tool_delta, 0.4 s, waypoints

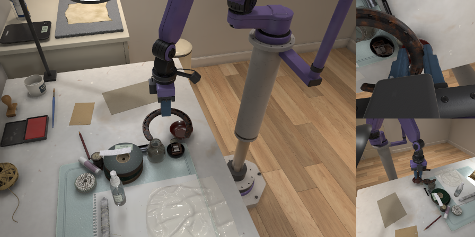R -33 602 653, 0 100 4, -12 -4 99, 24. Camera 1486, 1 70 71, 100 -1 0

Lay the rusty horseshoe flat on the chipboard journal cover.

R542632537503500482476
